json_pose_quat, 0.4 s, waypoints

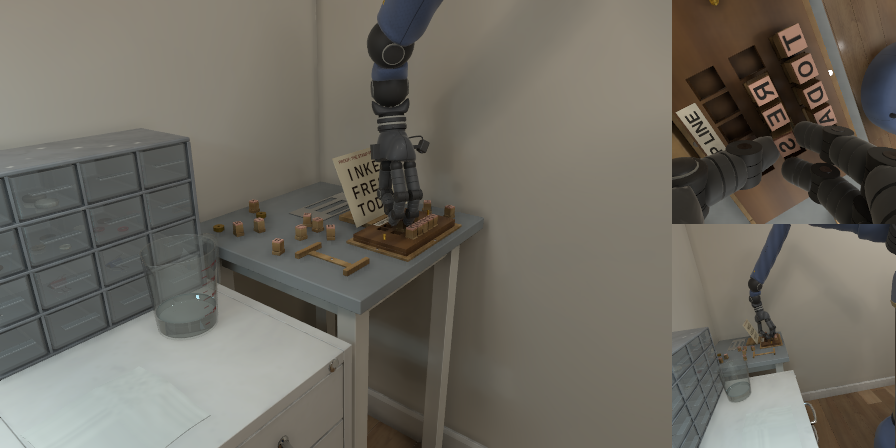R -28 -943 51, 2 24 -97, 0 97 24, 5, tips 0 -15 176, 15 16 178, -15 9 176. Base. Camera 445 -89 409, -34 -87 -36, -93 37 -1
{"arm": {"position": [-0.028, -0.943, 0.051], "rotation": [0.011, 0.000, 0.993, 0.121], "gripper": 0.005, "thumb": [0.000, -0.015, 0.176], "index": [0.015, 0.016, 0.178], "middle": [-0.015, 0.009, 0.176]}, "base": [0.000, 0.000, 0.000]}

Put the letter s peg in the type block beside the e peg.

{"arm": {"position": [-0.029, -0.944, 0.049], "rotation": [0.018, 0.000, 0.992, 0.122], "gripper": 0.000, "thumb": [0.000, -0.009, 0.174], "index": [0.015, 0.004, 0.173]}, "base": [0.000, 0.000, 0.001]}
